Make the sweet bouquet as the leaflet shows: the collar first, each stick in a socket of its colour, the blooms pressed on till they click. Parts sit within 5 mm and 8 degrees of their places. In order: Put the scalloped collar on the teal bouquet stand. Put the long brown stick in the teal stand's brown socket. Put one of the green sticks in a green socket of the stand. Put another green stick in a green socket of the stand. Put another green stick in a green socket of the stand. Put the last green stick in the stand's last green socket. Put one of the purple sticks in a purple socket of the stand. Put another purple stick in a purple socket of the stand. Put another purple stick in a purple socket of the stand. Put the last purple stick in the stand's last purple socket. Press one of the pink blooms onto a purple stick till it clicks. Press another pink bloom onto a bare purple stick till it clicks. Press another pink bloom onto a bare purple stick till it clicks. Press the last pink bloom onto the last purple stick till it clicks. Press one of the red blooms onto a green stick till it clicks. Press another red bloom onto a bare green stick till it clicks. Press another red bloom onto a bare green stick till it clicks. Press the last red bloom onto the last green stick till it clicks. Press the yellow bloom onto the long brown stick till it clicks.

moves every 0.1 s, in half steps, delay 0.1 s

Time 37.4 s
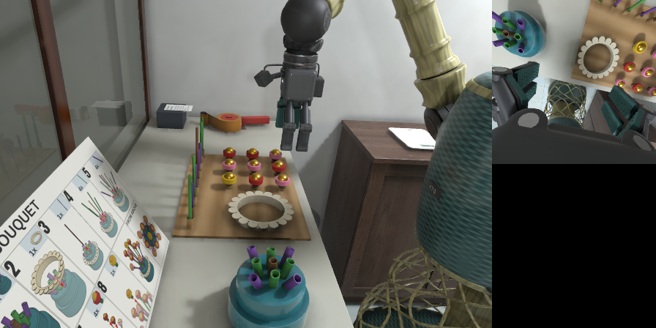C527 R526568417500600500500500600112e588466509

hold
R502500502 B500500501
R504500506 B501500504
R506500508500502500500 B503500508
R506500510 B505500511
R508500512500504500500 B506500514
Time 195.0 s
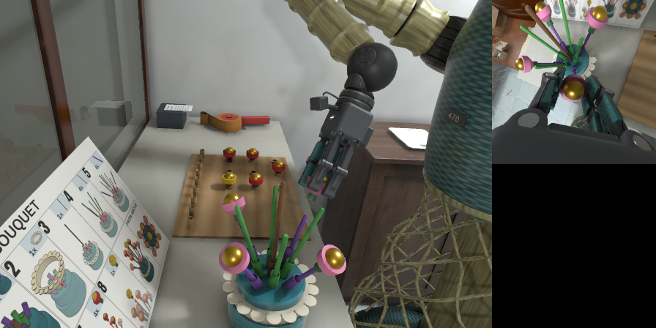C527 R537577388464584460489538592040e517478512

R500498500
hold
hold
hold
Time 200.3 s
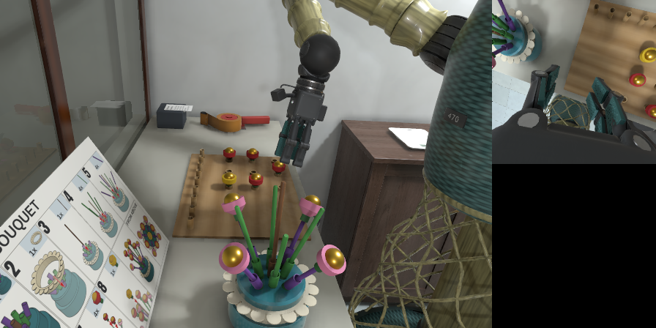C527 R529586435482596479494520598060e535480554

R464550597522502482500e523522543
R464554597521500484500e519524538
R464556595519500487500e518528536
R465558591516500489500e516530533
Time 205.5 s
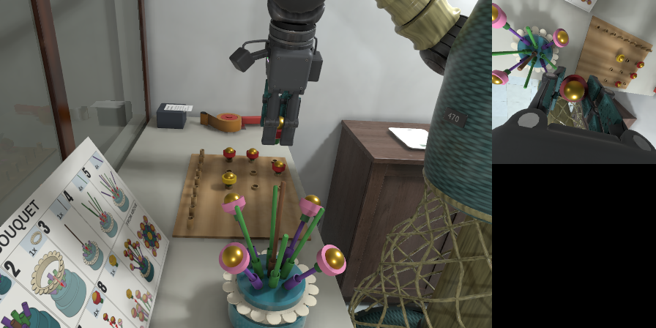C527 R515551388499597526496474597040e527454485

R501488392506500501500e508512388
R503498393506500501500e510518388
R501508394504500501500e510524392
R501518394502500500500e511532394
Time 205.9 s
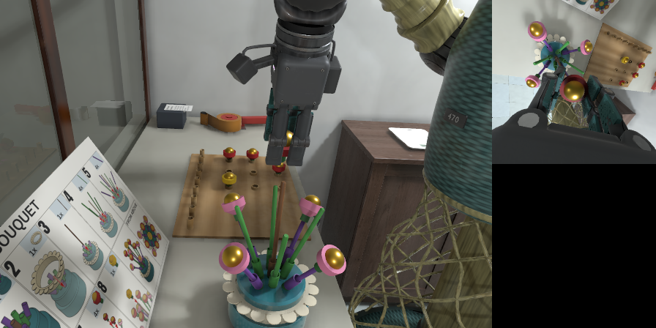C527 R516548365500595531497469595040e529457460

R502528401502498502500e512538401
R500536421e509540418
R500540443500500502500e507536442
R498538475
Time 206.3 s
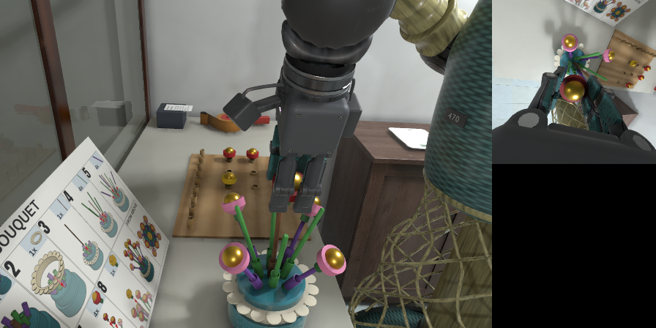C527 R516555342499594533496467594040e531464438

R498530500
R499518508
R501512506
hold
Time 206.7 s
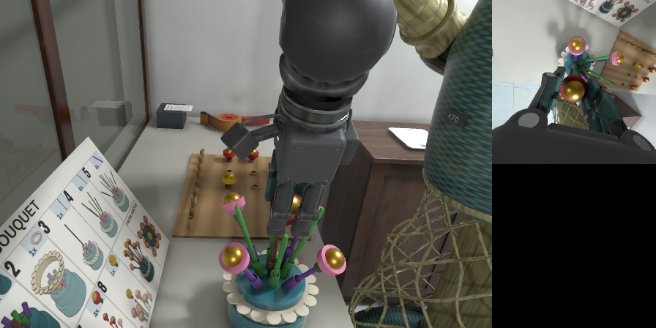C527 R516560341499595533497467595040e531468435

hold
R500500502
hold
R500500500
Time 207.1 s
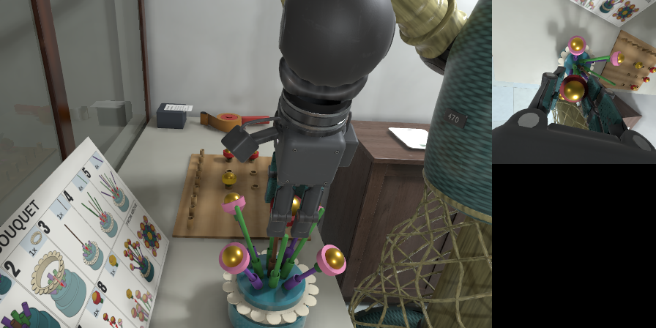C527 R516561341499595533497467594040e531468435

hold
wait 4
R507510507
R512520514
R511524516e490508512
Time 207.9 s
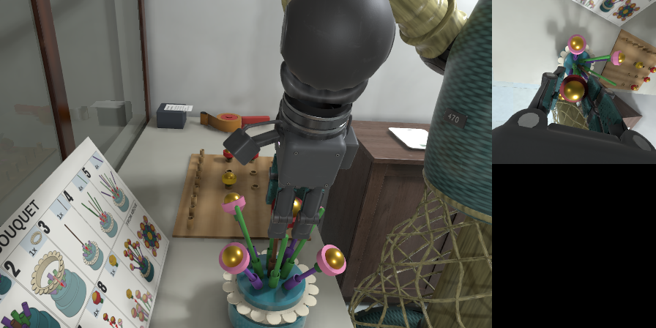C527 R517562342499594533497467594040e531468435

R510524514
R506522511500500498500
R501518506
R501512504
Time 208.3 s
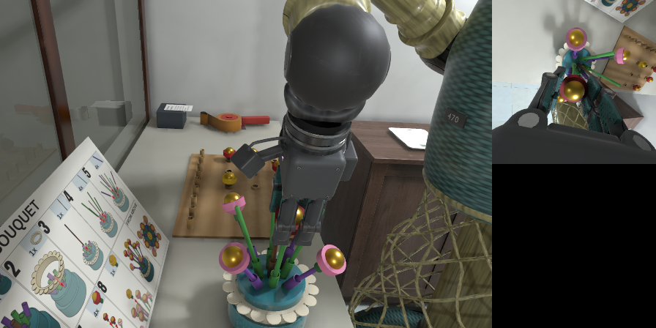C527 R518567344499594533497467594040e529470437

R501510504
R499508504
R500508502
hold
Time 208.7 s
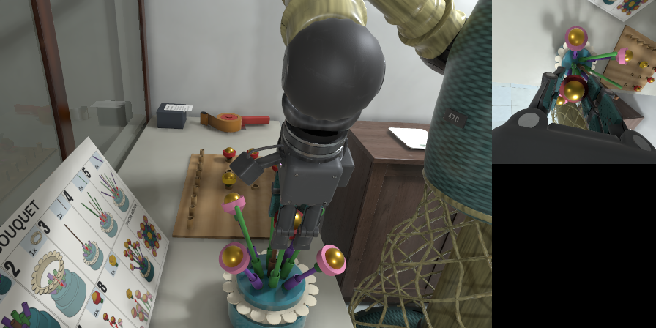C527 R518570346500594533496467594040e528470438

hold
hold
R501508504
R501516506
R499518506e493510503
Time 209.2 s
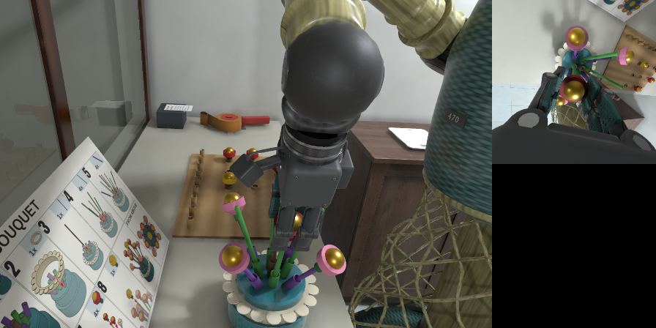C527 R518571346500594533496467594040e528471438

R499518506e491512504
R501522508
R501522508
R499522508
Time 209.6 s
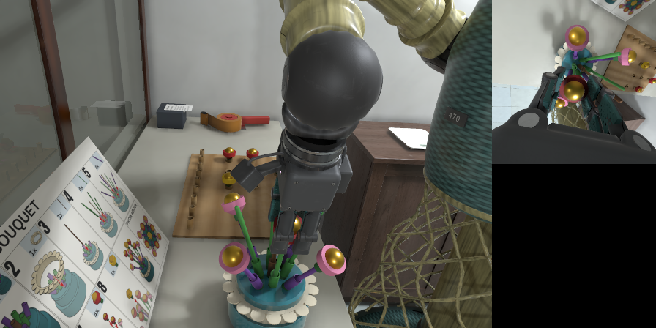C527 R518572346499595532496468595040e527472438

hold
hold
hold
R499512504
R500504502500500500520
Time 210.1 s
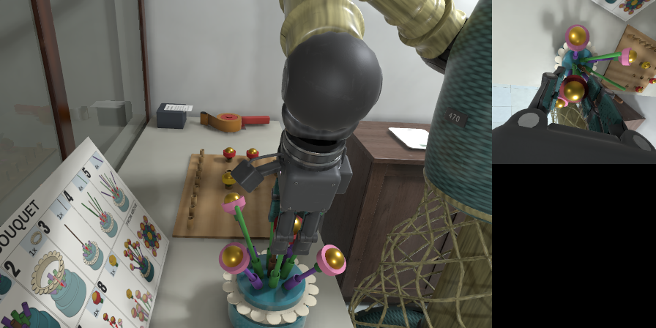C527 R518572346499595532496468595040e527472438

R500502502
hold
hold
R500496498
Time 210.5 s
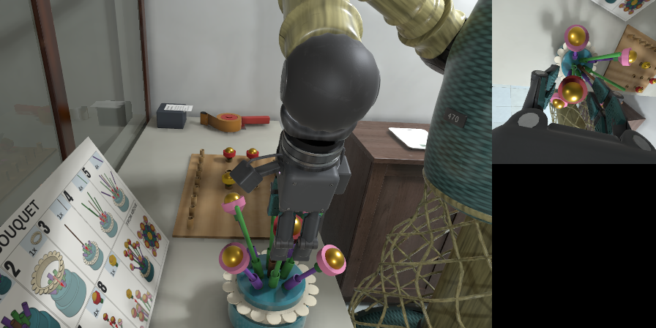C527 R518573347499595532496468595060e528471438

R499482494
R500464488e507490495
R503446484e511484494
R503440486e513478498
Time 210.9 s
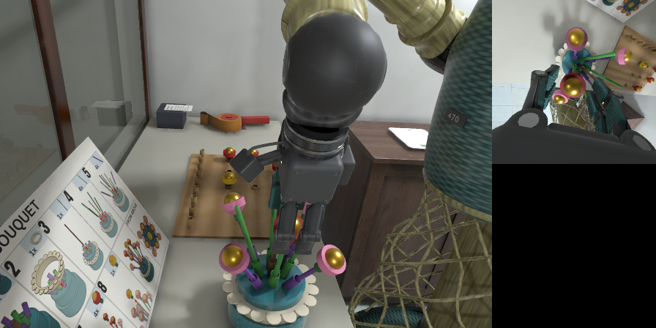C527 R518569345499595532496468595060e528470438

R504444513e508468522
R505452548e499462551
R509462581e493458580
R510474599498500500500e490460598
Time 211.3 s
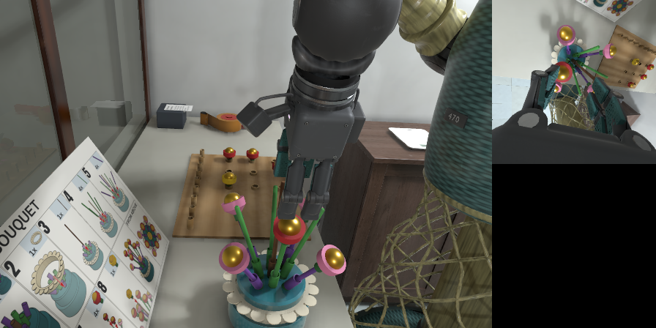C527 R519556350499595532496468595060e530463443

R511486606496500499500e490466608
R511494608496500499500e492472610
R510502610496500497500e494478611
R510506610496500497500e494484611
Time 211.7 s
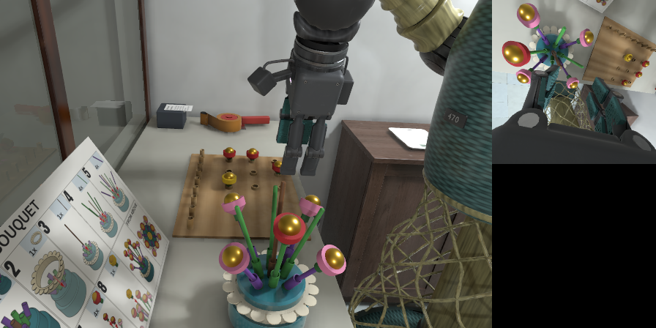C527 R522553373498596529496471596060e528455465

R511512608494502499500e498490611
R508516609494502499500e501496614
R510520610494500499500e503504614
R511522608492500499500e507508615
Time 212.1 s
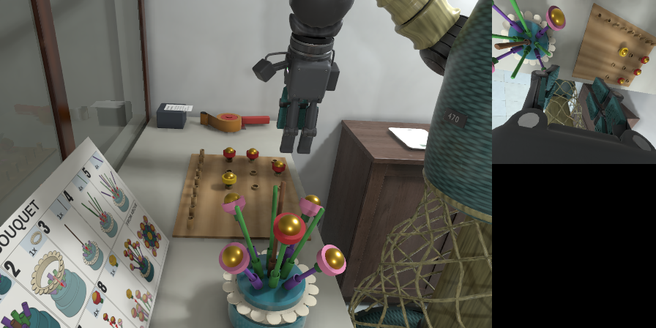C527 R524556397499597524496476597060e528453490

R509526605492500499500e510512614
R509528603494500499500e514518614
R510530601494500499500e518522613
R510534601492500499500e522528614
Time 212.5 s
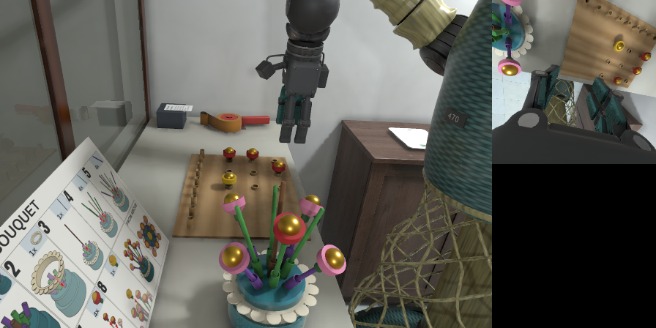C527 R526562420499598518496482598060e530455515

R510536601492500499500e526532615
R510538601494500499500e530538613
R508542599494500499500e536542612
R508544599494500501500e542548614
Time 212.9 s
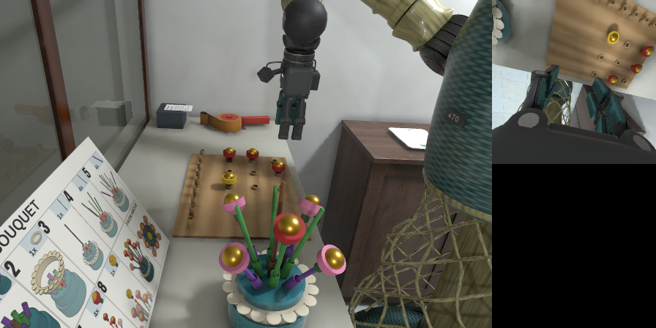C527 R528569439500599512496488599060e536463541

R511546598494500501500e547554610
R511548596494500499500e551558607
R509552593494502499500e556562602
R508554591494502499500e561566597
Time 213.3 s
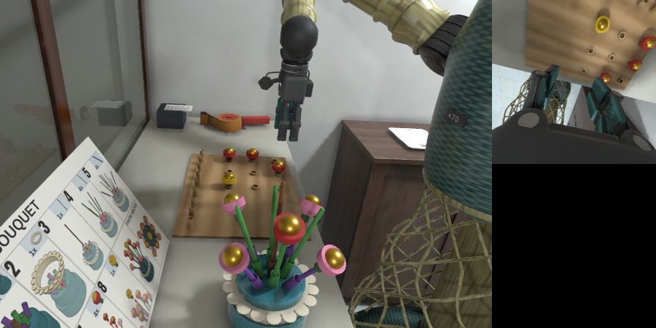C527 R530581463500600506496494600060e546475566

R508558589496500501500e566568594
R508560589498500502500e570572586
R509564585498500500500e571574580
R508568581498500500500
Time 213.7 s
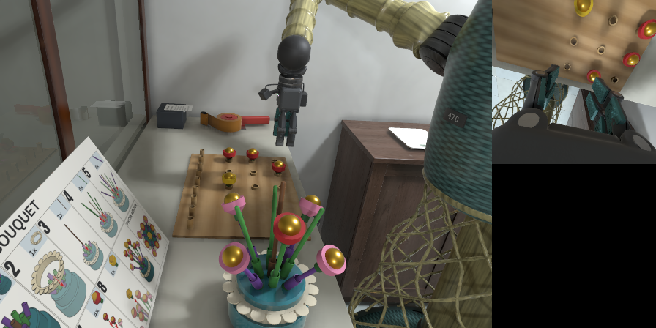C527 R532592480500600502496498600060e561490587

R505572570
R506570556
R502554533
R499538514
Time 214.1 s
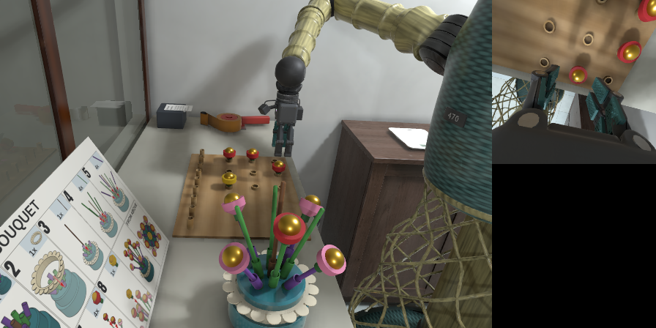C527 R533609496501600500496500600060e574504599

R499522504
R500512500
hold
R500502500
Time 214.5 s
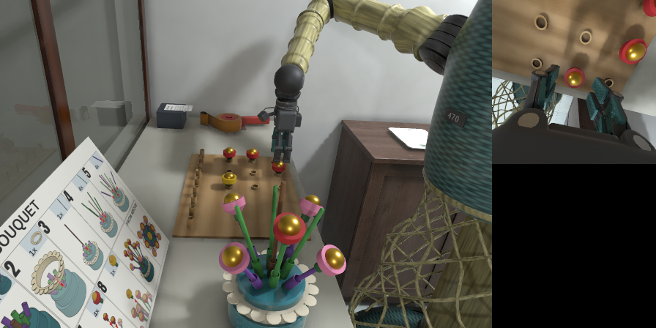C527 R533613497500600501496499600060e573506599

hold
hold
R500510500498500500500e502508502
R500524500e498514502
R500538502
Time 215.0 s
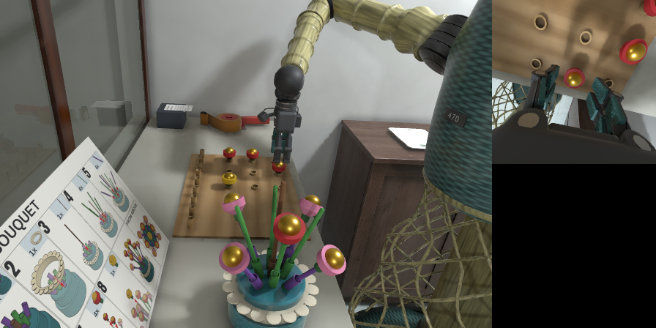C527 R533615498500600500496500600060e573506599

R500546500
R500540500
R502530500
R502514500
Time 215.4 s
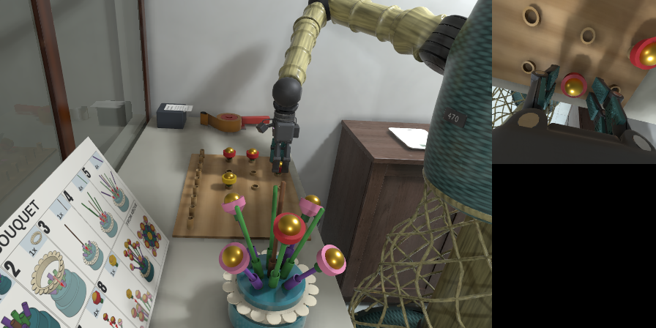C527 R533624498501600500496500600060e569508597

hold
hold
R500498498500500500470
hold
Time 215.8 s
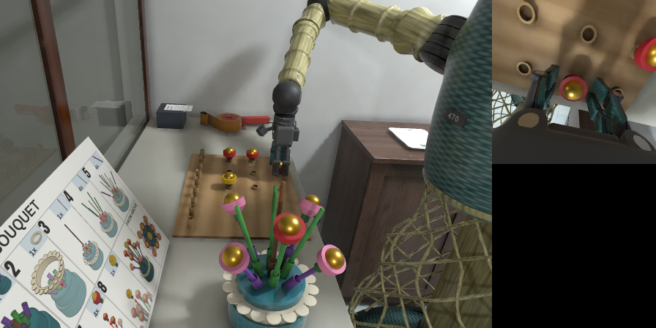C527 R533625498501600500496500600060e569509596

R500500498
hold
hold
hold
R500490498
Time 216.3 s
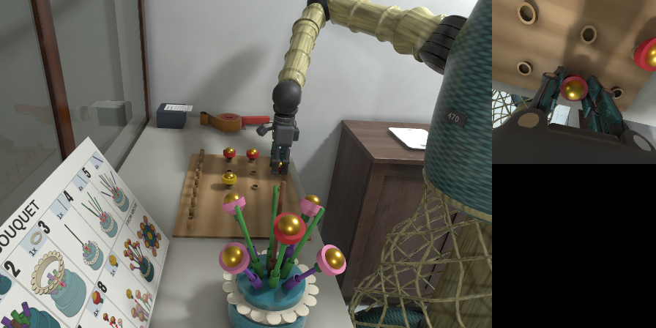C527 R533625498501600500496500600040e568508596

R500472498
R498452491
R492436476e499478496
R484430452500500498500e470462474
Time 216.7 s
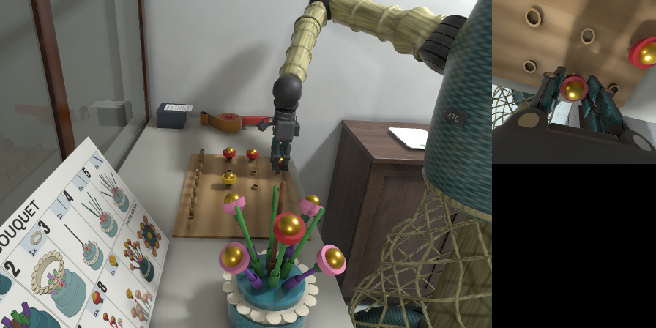C527 R533620497500600499496501600040e571507597

R478434431e440446448
R473438416501500496500e425438433
R472440411499500494500e424440425
R470444409499500494500e426444417
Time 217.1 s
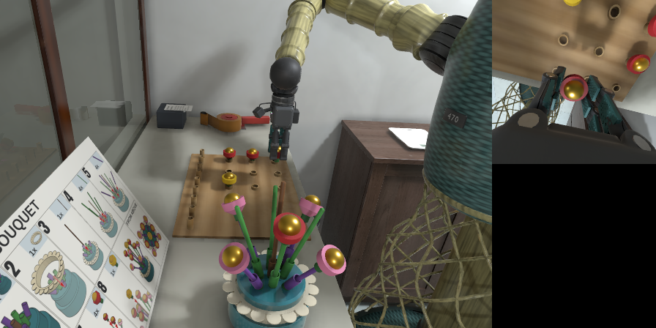C527 R529605484502600500496500600040e560496588

R470448407499500494500e430452416
R469452405499500494500
R469454405498500491500
R469454405498500491500e446468415
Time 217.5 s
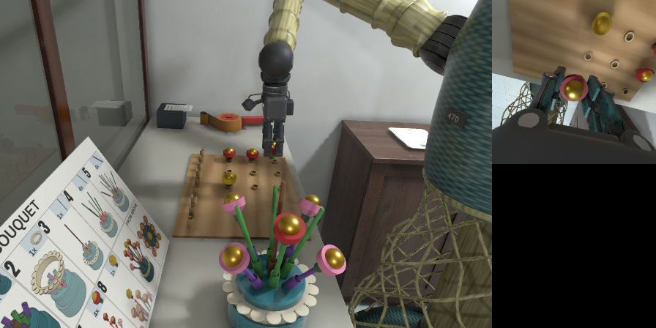C527 R522594464507600501496499600040e544484569

R469456405499500492500e448476415
R469458405499500492500e451480412
R469458405500500490500e457482415
R469460405500500490500e459488415
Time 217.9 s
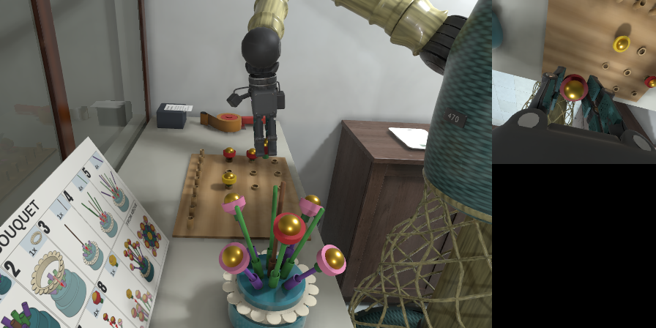C527 R515584444514599501496500600040e533478550

R469462403499500492500e461492414
R467462402499500492500e465492412
R469462403499500492500e467496413
R469462401499500492500e471498413
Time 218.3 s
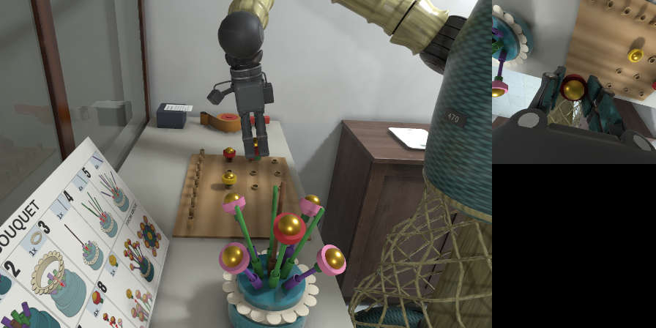C527 R509576425520598501496499600040e524475530

R469464403499500492500e474500410
R469466403499500492500e476506410
R469466401499500494500e480506409
R469468401499500496500e484504408
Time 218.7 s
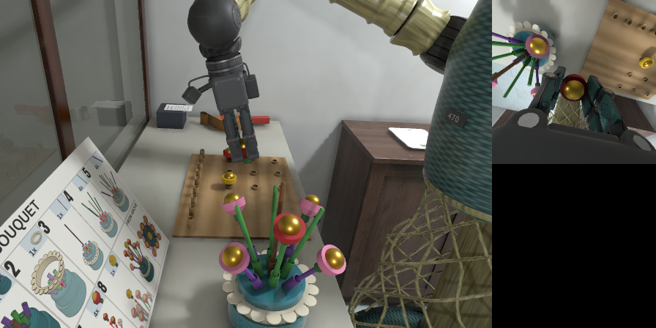C527 R502568404527596502496499600040e518476510

R472470399499500496500e487508406
R474472400e489510402
R474474400500502498500e495510404
R478482411e498512410
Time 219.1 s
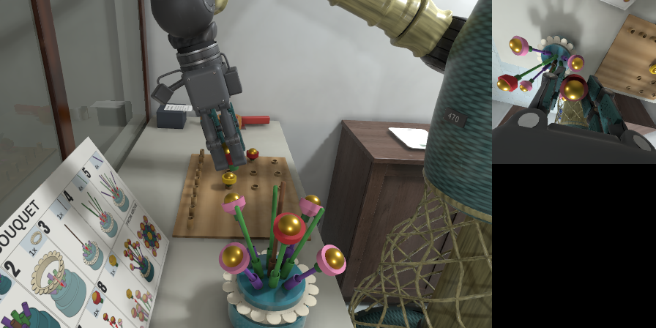C527 R495560379532595502496500600040e515478488

R485492428500500500500
R492504454
R501514482
R507520497
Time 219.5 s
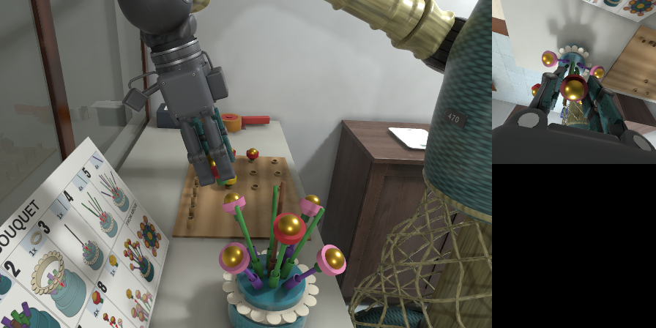C527 R491558363533594502496499600040e515480472

R506516503
R504510501
hold
R500500500
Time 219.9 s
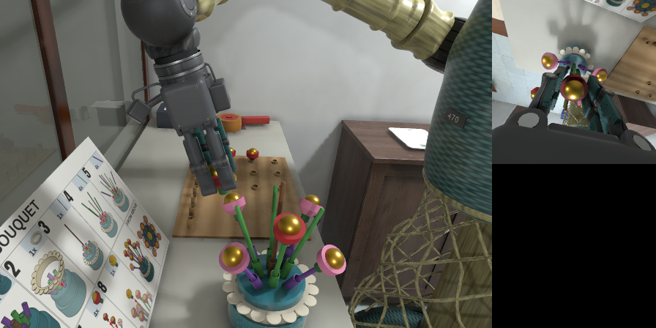C527 R492562363532595502496499600040e515481472

hold
hold
hold
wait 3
R509508504498500500500
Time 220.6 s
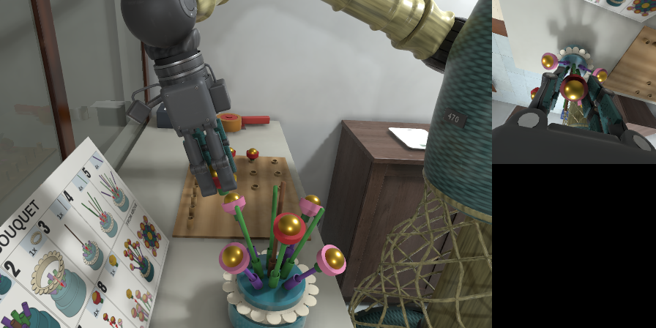C527 R492562363532595502496499600040e515481472

R519516506
R521520506e495508513
R517520505e494512509
R512520502
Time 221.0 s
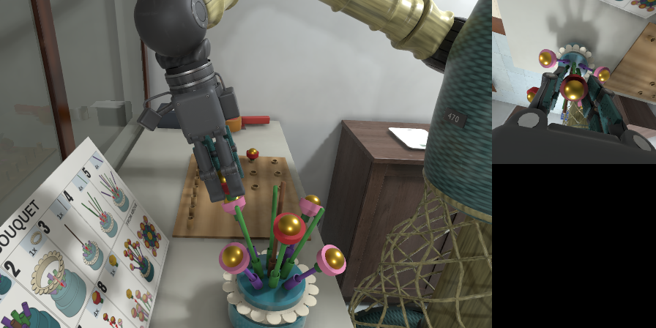C527 R495564364532595501496500600040e514481474

R506516501
R504510501
R504508499
R502508498
